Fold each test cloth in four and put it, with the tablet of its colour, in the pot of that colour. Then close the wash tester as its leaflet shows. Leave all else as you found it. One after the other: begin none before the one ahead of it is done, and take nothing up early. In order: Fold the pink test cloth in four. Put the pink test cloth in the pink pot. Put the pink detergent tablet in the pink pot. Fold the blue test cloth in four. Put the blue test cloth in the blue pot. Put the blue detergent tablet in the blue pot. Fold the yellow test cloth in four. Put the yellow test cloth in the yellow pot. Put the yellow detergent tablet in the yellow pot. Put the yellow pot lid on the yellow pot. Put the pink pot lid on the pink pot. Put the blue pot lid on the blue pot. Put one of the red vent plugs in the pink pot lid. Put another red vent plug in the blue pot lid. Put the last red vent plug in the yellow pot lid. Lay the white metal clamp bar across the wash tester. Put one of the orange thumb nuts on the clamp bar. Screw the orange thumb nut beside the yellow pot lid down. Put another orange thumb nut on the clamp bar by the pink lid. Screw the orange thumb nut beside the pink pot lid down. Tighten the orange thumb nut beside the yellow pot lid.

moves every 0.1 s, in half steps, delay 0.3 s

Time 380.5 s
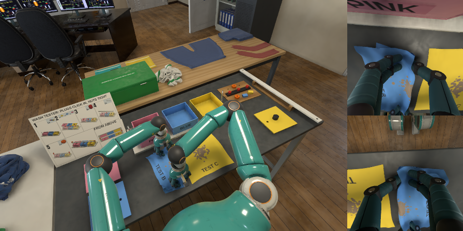C546 R495704340500600500409500458015t500483646i512515647m488515647e556633382 L475705383500600500591500542014t500516646i512485647m488485647e424640329

R508484502 L508484502t500502500
R508478504 L508478504
R506468502 L506468504
R502462502 L502462502
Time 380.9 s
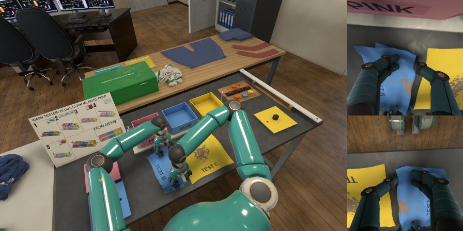C546 R496703340500600500409500458025t500478646i512521647m488520647e558632382 L476704384500600500591500542024t500521646i512479646m488479647e425639330

R500474502 L500474500
L500490500
R500500500
hold
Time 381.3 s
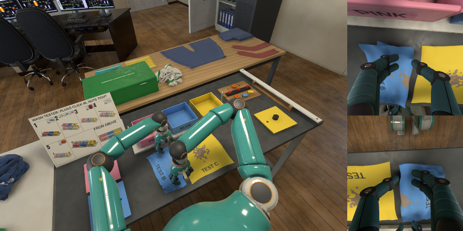C546 R497696341500600500409500458026t500478645i512521647m488521646e560629381 L477697384500600500591499542026t500522646i512479646m488479647e426636329

hold
R502500502500496500500 L496500498500496500500
R502498506500492500500 L494498496500492500500
R504498510500486500500 L488496493500484500500
R503496514500478500500 L484496489500476500500
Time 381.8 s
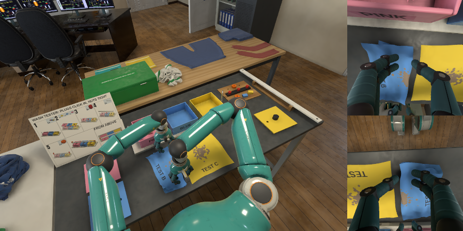C546 R497696341500600500410500457026t500478645i512521647m488521646e560629381 L477696384500600500591500542026t500522646i512479646m488479647e426636329

R503496518500470500500e516500501 L481496487500470500500
R503496520500466500500t500499500i500501500m500501500 L479494485498468500500t500501500i500499500m500499500
R503496520500466500500 L481494481498466500500e483484487
R501496520500466500500m500501500 L481496481500466500500t500501500
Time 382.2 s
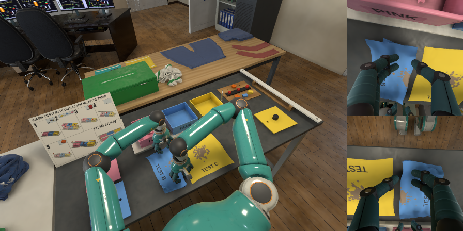C546 R498695343500600500416500445026t500478645i512521647m488521646e563629381 L474695382500600500584499555026t500522646i512479646m488479647e422635327

R501498520500466502500m500501500 L483498481500466500500t500501500
R499500520500466502500t500499500i500501500 L485498481500466500500i500499500m500499500
R497500518500466500500 L487498481500466500500
R495498518500466500500m500501500 L489498479498466500500t500501500
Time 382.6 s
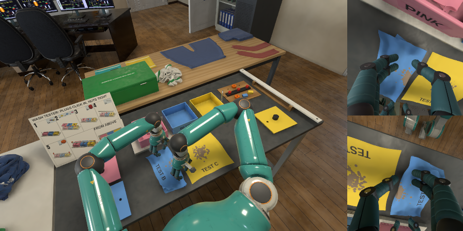C546 R498694348500600500433500426028t500477645i512522647m488522647e566631381 L470694378500600500567499574027t500523646i512478646m488478647e418632324

R495500518500466500500 L489500481498466500500
R495500518502466500500e500500500 L491500482500466500500
R491500518500466500500 L495500482500466500500
R489502518500466502500 L495500480498466500500
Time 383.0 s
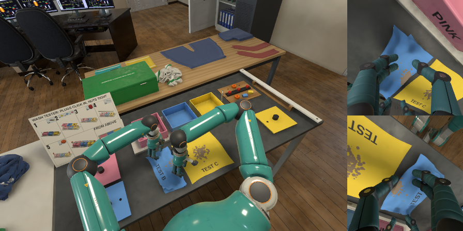C546 R498694352500600499455499411030t500476646i512523647m488523647e567634382 L467694374500600500545500589029t500524646i512477647m488477647e414630321

R489504518500466502500 L497502480498466500500
R489504516500466502500 L499504478498466500500
R487506513498466500500 L499506474498466500500
R485506515498466500500 L499506472498466498500e491488488
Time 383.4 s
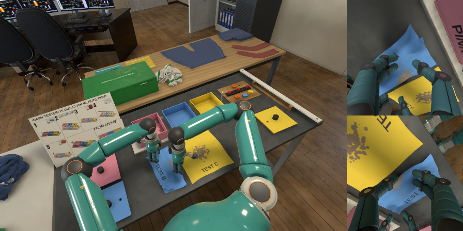C546 R496694356500600500479499402030t500476646i512523647m488523647e566635382 L466694370500600500521500598029t500524646i512477647m488477647e411628319

R483506515500466502500 L501506472498466498500
R483508513500466502500t500499500i500501500m500501500 L503508472498466500500t500501500i500499500m500499500
R481510513500466502500 L505510470498466500500
R481510513498466502500e484508501 L507510470498468498500
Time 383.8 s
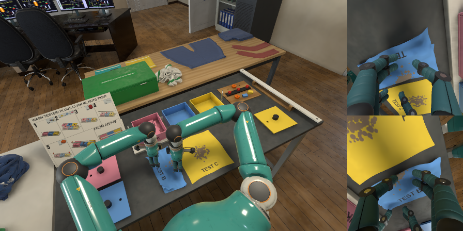C546 R493695359500600498505498400030t500476646i512523647m488523647e564638383 L466695364502600499495501600029t500524646i512477647m488477647e409626316

R481508513498470500500e486504501 L507510474498470498500
R483508511500474500500 L507508478500474500500
R488506507500482500500 L505506482500482500500
R492504504500488502500 L504504490498488500500
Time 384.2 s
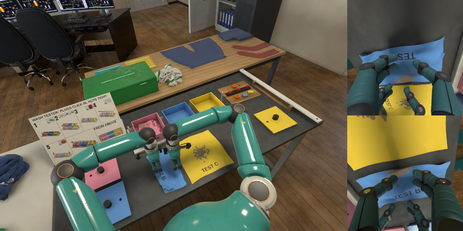C546 R489697362499600497531497405032t500475646i512524647m488524647e561640384 L467698358502600498470502595031t500525646i512476647m488476647e407625314

L502502496
hold
hold
R500506500 L500506500
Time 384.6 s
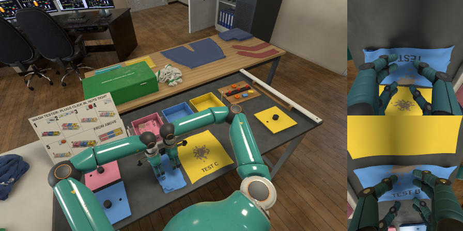C546 R486698363500600497542497409032t500475646i512524647m488524647e559641384 L468699355503600498458503591031t500525646i512476647m488476647e407624314

R500512500 L502512502
R500514500 L502514502
R502514502t500499500i500501500m500501500 L500514502t500501500i500499500m500499500
R502516502 L500514500
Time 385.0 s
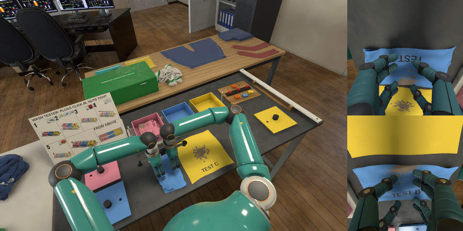C546 R486700363499600497542497409032t500475646i512524647m488524647e559642384 L468700355503600498458503591031t500525646i512476647m488476647e407625314

R500514500 L500514500
R500514500 L502514502
R500514500 L502514502
R502514500 L500514502
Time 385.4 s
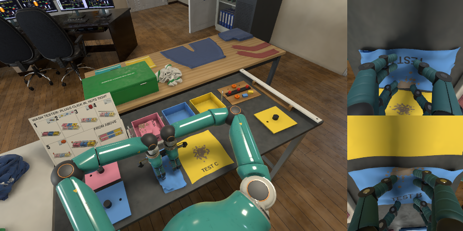C546 R487703364499600497542497409033t500474646i512524647m488525647e559644384 L468703355503600498458503591033t500526646i512476647m488476647e407627315

R502514500 L500514502
hold
Rt500499500i500501500
Ri500499500m500499500 Lm500502499
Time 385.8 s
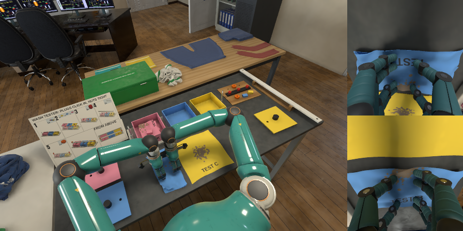C546 R487705364499600497542498409033t500475645i512524647m488525647e560645384 L469706356502600498458503591032t500525645i512475647m488475647e408628316

Rt500504499i500496499m500496499 Lt500500501i500501500m500501499
Rt500508498i500493498m500493498
Rt500510498i500492498m500492498
Rt500508498i500493498m500493498
R500506500t500506499i500495499m500495499 Lt500496499i500503499m500503500
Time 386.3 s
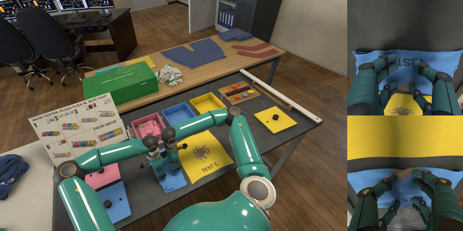C546 R487705364499600497542498409027t500478644i512521646m488521646e560645384 L469706356502600499458502591031t500525645i512476647m488477646e408628316

Rt500502500i500497500m500498500 L500508498t500492498i500506499m500506499
Rt500499502i500500501m500500501 Lt500489497i500508498m500508498
Rt500497502m500501501 L500506498i500507498m500507498
Rt500497502i500501501m500501501 Li500505499m500504499
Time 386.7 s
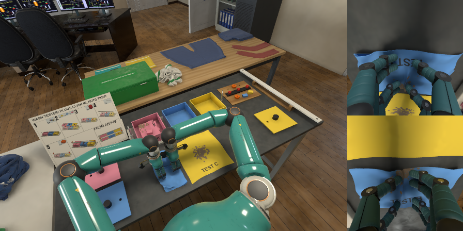C546 R487706364499600497542498409012t500486642i512515644m488515644e560645384 L469706356502600499458502591025t500521644i512478646m488479646e408628316

Rt500496502i500502501m500502501 Lt500500501i500502501m500501501
Rt500495502i500503501m500503501 L500502500
Rt500494502m500503501 Lt500503502i500499501m500499501
Ri500503501m500503501 Lt500505502i500497501m500497501
Rt500498502i500501501m500500501 Lt500505502
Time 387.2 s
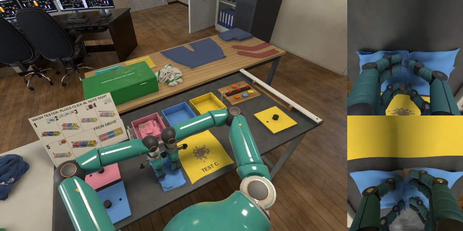C546 R487705363499600497542498409015t500485643i512517645m488517646e560645384 L469706355503600498458503591012t500514643i512485645m488485645e408628316

Rt500503500i500497500m500496499 Lt500505502i500497501m500498501
Rt500507498i500494498m500493498 Lt500505502i500498502
Ri500494498 Lt500505503i500498502
Rt500506499i500495499m500495499 Lt500502501i500499501m500501500
Rt500504499 Lt500496499i500503499m500505499
Ri500496500 Lt500491497i500506498m500508498
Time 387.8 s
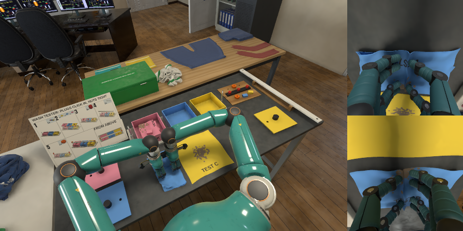C546 R487706364499600497542498409009t500488643i512514645m488513645e560645384 L469706356503600498458503591016t500516644i512483646m488482646e408628316

Rt500501500i500498500m500499500 Li500507498
Rt500502500i500497500m500498500 Lt500493498i500506498m500506498
Li500505499
Rt500504499i500495499m500496499 Lt500496499i500505499m500503499
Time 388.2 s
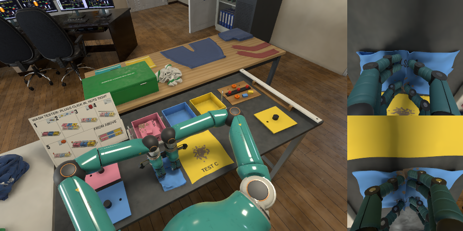C546 R487706363499600497542497409005t500490642i512513645m488511645e560645384 L469706356503600498458503591007t500511643i512486645m488488645e408628316

Rt500505499 Lt500496499m500503499
Ri500494499m500495499 Lm500504499
Rt500505498 Li500504499
Rt500505498 Lt500495498
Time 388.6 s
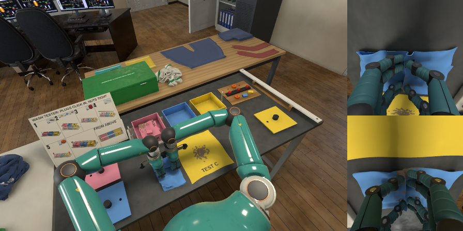C546 R487706363499600497542497409004t500491643i512512645m488510645e560645384 L469706356503600498458503591001t500508643i512490644m488491644e408628316

R502506502t500506498i500495498m500494498 Lm500504499
hold
hold
hold
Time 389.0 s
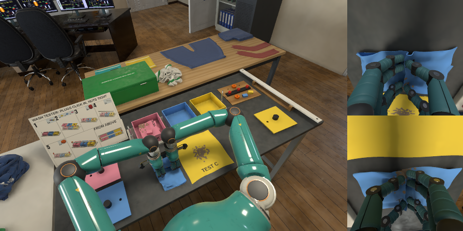C546 R487705364499600497542498409002t500491643i512510645m488510645e560645384 L469706356503600498458503591000t500508643i512490645m488491645e408628316

Ri500495499
hold
hold
Rt500506498
Rm500494498
hold
Ri500495498
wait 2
R502502500 L500500500
R502498500 L500494500
R500488502m500494498 L498486500i500504499
R500478502t500506498i500496499 L498476500t500496499m500504499
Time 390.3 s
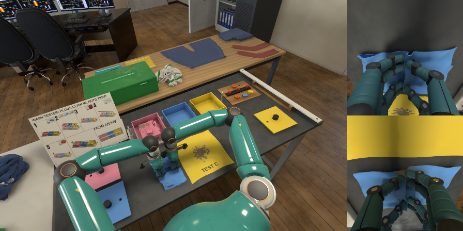C546 R487705364499600497542498409001t500492643i512509645m488510645e560645384 L469706356503600498458503591000t500508643i512490645m488491645e408628316

R500470500 L500470500i500503499
R500466500i500496499m500495499 L500468500t500496499
R500466500t500505498e502478496 L500466500t500495498i500504499m500505498
R500466500i500496499m500494498e498476496 L500464502e502478490
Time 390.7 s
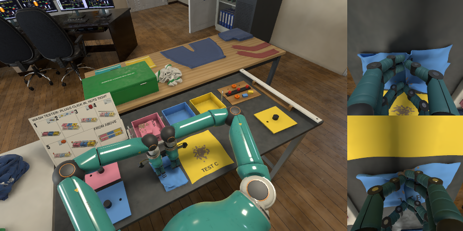C546 R487702364499600497542497409000t500494643i512507644m488507645e560643384 L469702356503600498458503591000t500506643i512492644m488492645e408626315

R500466500t500506498i500496499e500480496 L500466500
R500466500e500482496 L500466500i500504499
R500466502t500507497i500496498m500494498 L500466500
R500466500i500495498 L500468500
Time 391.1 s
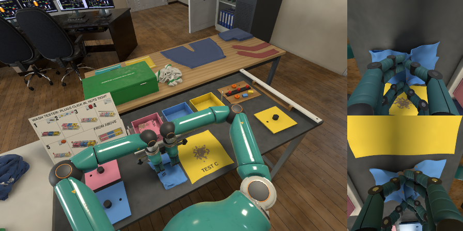C546 R487695364499600497542497409000t500494644i512506645m488507645e560639383 L469695356503600498458503591000t500506643i512492645m488492645e408622313

R498464500m500493497 L500466500t500495498
R500466500 L500466500i500504498
R500466500 L500466500
R500466502 L500466500m500505498
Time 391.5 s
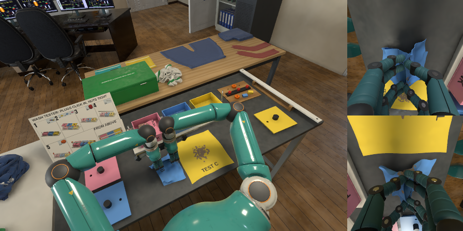C546 R487687364499600497542497409000t500494644i512506645m488507646e560635382 L469687356503600498458503591000t500506643i512492645m488492645e408619312

R498466500 L500466502
R498466500 L500466500
R500468500 L500466500
R500468500e500476492 L500466500
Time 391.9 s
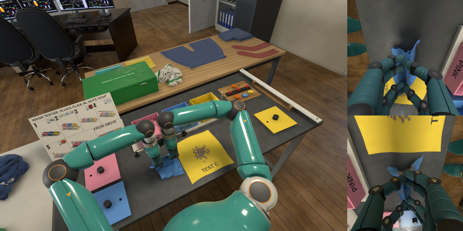C546 R487679364499600497542497409000t500494644i512506645m488507646e559632382 L469680356503600498458503591000t500506643i512492645m488492645e409616310

R500470500e498478492 L500470500
R500472500 L500474500
R500480502 L500482500
R500488502 L500490500
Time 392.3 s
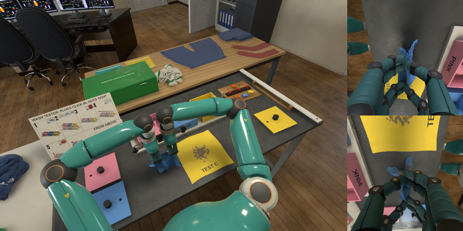C546 R487672364499600497542497409000t500494644i512506645m488507646e559628380 L469672355503600498458503591000t500506643i512492645m488492645e410614309

L500496500
hold
hold
hold
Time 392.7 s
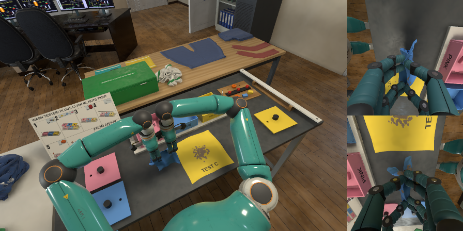C546 R487668364499600497542497409000t500494644i512506645m488507646e559627380 L469669355503600498458503591000t500506643i512492645m488492645e410613309

hold
hold
hold
hold
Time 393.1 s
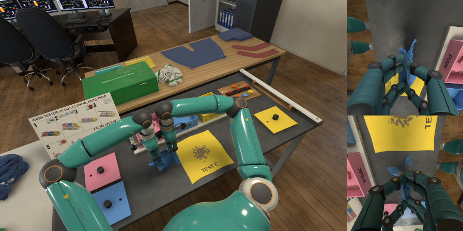C546 R487668364499600497542497409000t500494644i512506645m488507646e559627380 L469669355503600498458503591000t500506643i512492645m488492645e410613309

hold
hold
hold
hold
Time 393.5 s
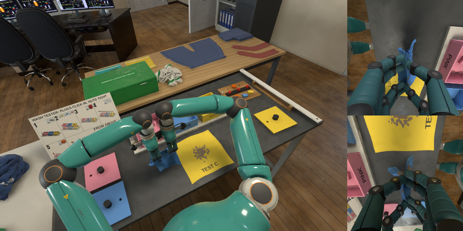C546 R487668364499600497542497409000t500494644i512506645m488507646e559627380 L469669355503600498458503591000t500506643i512492645m488492645e410613309

hold
hold
hold
hold
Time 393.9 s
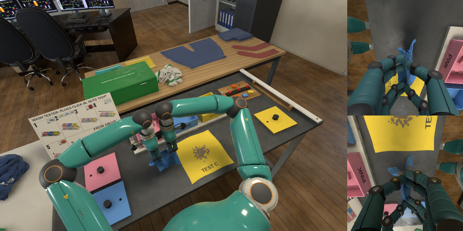C546 R487668364499600497542497409000t500494644i512506645m488507646e559627380 L469669355503600498458503591000t500506643i512492645m488492645e410613309

hold
B501498500
B504493500
L500500502 B507487501
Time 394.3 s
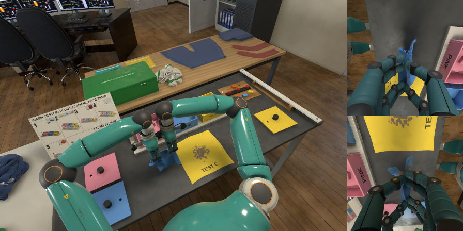C546 R487668364499600497542497409000t500494644i512506645m488507646e559627380 L469669355503600498458503591000t500506643i512492645m488492645e410613309

B510481501
B512477501
B514473501
B516469501
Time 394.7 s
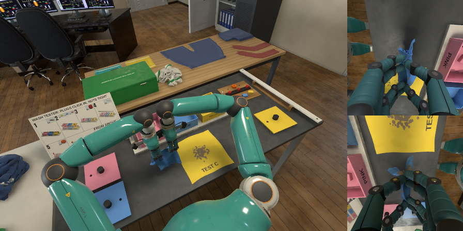C546 R489668367500600497542497409000t500494644i512506645m488507646e562627384 L471669359503600498458503591000t500506643i512492645m488492645e413613313

B517467501
B518465502
B519464502
B519464502
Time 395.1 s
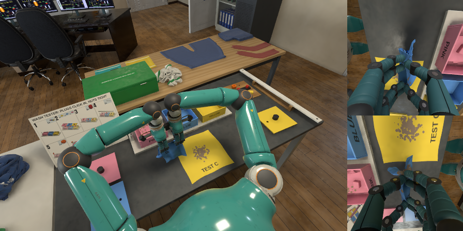C546 R497668378500600497543497410000t500494644i512506645m488507646e571627396 L479669370503600498458503591000t500506643i512492645m488492645e422613324

B518465501
B517467501
B516470501
B514473501
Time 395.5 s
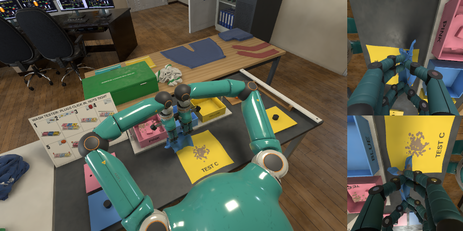C546 R508668392499600497543497410000t500494644i512506645m488507646e581627410 L490669384503600498457503590000t500506643i512492645m488492645e433613338

B512476501
B510481501
B507486501
B504492501
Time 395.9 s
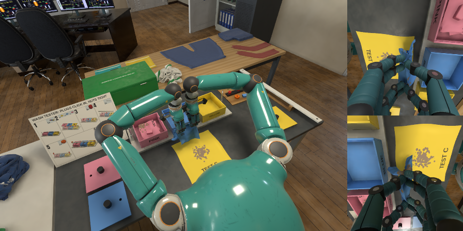C546 R516668403499600497543497410000t500494644i512506645m488507646e589627421 L499669395503600498457503590000t500506643i512492645m488492645e441613348

hold
hold
hold
hold
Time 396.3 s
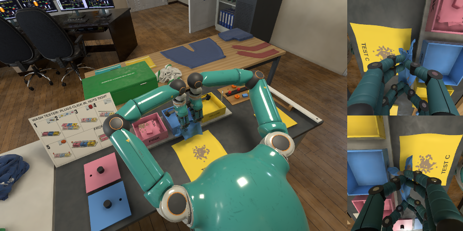C546 R520668408499600497544497410000t500494644i512506645m488507646e592627425 L502669400503600498457503590000t500506643i512492645m488492645e444613352

hold
hold
hold
hold
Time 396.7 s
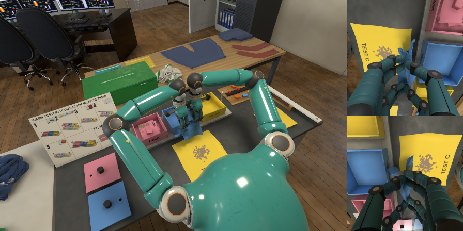C546 R520668408499600497544497410000t500494644i512506645m488507646e591627425 L502669399503600498457503590000t500506643i512492645m488492645e444613351

hold
hold
hold
hold
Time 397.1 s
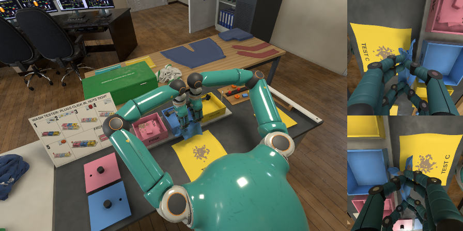C546 R520668408499600497544497410000t500494644i512506645m488507646e591627425 L502669399503600498457503590000t500506643i512492645m488492645e444613351

hold
hold
hold
hold
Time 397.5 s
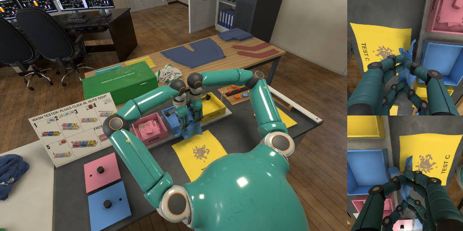C546 R520668408499600497544497410000t500494644i512506645m488507646e591627425 L502669399503600498457503590000t500506643i512492645m488492645e444613351

hold
R502500504 L502500504
R504502508 L504502508
R507504516502502500500 L505504516502500500500
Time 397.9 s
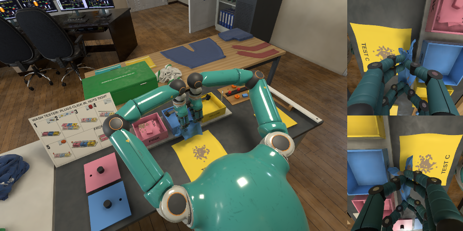C546 R520668408499600497544497410000t500494644i512506645m488507646e591627425 L502669399503600498457503590000t500506643i512492645m488492645e444613351

R509506524 L507506524
R507506530502502502500 L507506530502502502500
R502508534504502502500 L502508534504502502500
R496508532 L496508532504502502500
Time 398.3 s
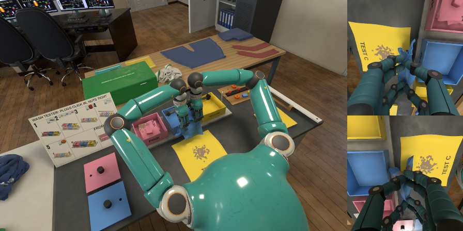C546 R521669410499600498543498410000t500494644i512506645m488507646e593628425 L503669402503600499457502590000t500506643i512492645m488492645e446614354

R491508530504500500500 L489508529504500502500
R487508529506500502500 L487508529506500502500
R486508531506500502500 L487508529506500502500
R486508531504500502500 L486508531506500502500
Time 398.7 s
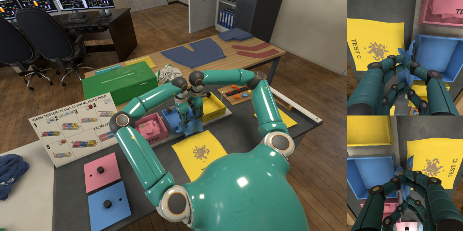C546 R521671417498600499542500409000t500494644i512506645m488507646e594629426 L503671409501600501458500591000t500506643i512492645m488492645e448615357

R486510531506500502500 L484508533506500502500
R484510531506500502500e494500500 L484508531
R484510531506500502500 L485510529504500502500
R486510531506500502500 L485510529506500502500
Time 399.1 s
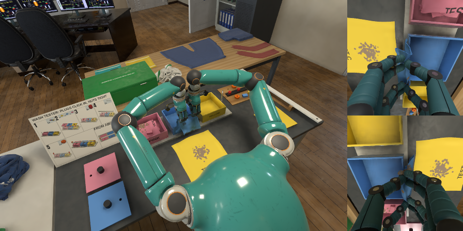C546 R517672424497600503542504409000t500494644i512506645m488507646e592631426 L500673416500600505458496591000t500506643i512492645m488492645e449617359

R486512531506500502500 L484512531506500502500
R487512529506500504500 L487512529506500502500
R489512529506500504500 L487514529506500502500
R489512525506500502500 L489512525506500502500
